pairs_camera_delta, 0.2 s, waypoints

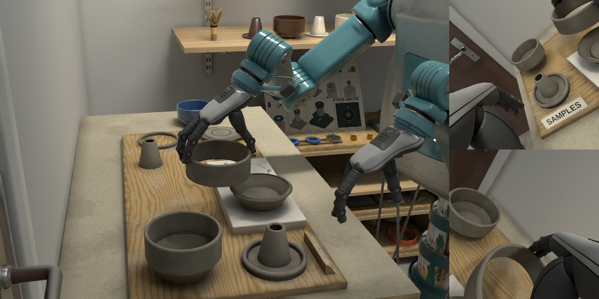R -12 11 1017, -2 92 38, -94 11 -33, 96, tips 15 -23 117, 21 116 118, 4 116 119. L 240 91 864, 3 91 41, 92 -19 34, 96, tips 15 12 123, 21 -106 124, 4 -106 125. Camera 555, 1 -92 -39

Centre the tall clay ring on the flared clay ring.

R: position x=+51 y=+0 z=+8 rotation rx=+0.3 ry=-0.2 rz=-0.6 thumb thumb_x=-1 thumb_y=+8 thumb_z=+3 index index_x=+0 index_y=-10 index_z=+3 middle middle_x=+0 middle_y=-4 middle_z=+1 | L: position x=+0 y=+0 z=+0
